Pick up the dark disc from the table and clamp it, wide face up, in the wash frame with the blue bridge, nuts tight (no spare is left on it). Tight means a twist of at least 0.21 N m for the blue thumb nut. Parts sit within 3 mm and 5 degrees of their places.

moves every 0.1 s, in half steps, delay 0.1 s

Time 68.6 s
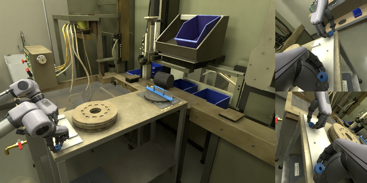C524 R409636407501600501503499600023t515526624i522564625m505564625r489540564l473537557e344603341 L382635447500600500407500538023t515473624i522436625m505435625r489460563l473462557e299603411

R500498500r500500497l500500498 Lt501487497r500500497l500500498
Rr500500497l500500498 L500498500r500500497l500500498
R500496500r500500497l500500498 L500496500r500500497l500500498
R499492502 L500492500
R499480502r500501497l500501498 L500480500m500507498r500499498l500499498
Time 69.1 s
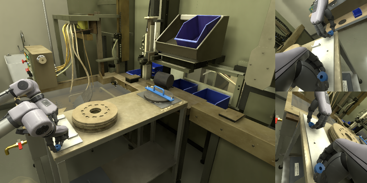C524 R409635407501600501503499600022t515526624i522563626m505564625r489540559l473537554e344603341 L382635447500600500407500538022t515473624i522436625m505435625r489460559l473462554e299603411

R500468500500502500500 L501468503
R508464497500508500500 L504462506500494500500
R515468496500514500500t502514497r500501499l500501499 L507468510500486500500r500499498l500499498
R523476493500524500500 L510476511500476500500
R531482490500532500500 L514482517500468500500
